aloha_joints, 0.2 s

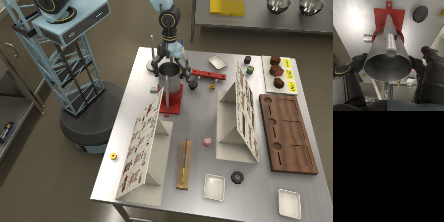R joints -18 35 -9 113 -13 29 -2, 677 58 190, 10 -18 -98, 91 41 1, 98, tips 0 -64 176, 30 94 176, 0 58 178, -30 95 176. Torso joints 567. Base. Camera 1127 -638 1024, -33 48 -81, 84 54 -2
[-0.311, 0.619, -0.161, 1.976, -0.224, 0.503, -0.040, 0.65, 0.000, -0.064, 0.176, 0.030, 0.094, 0.176, 0.000, 0.058, 0.178, -0.030, 0.095, 0.176, 0.567, 0.000, 0.000, 0.000]

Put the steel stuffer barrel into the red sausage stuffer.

[-0.310, 0.615, -0.160, 1.978, -0.224, 0.505, -0.042, 0.55, 0.000, -0.046, 0.175, 0.030, 0.094, 0.176, 0.000, 0.031, 0.175, -0.030, 0.095, 0.176, 0.567, 0.000, 0.000, 0.000]
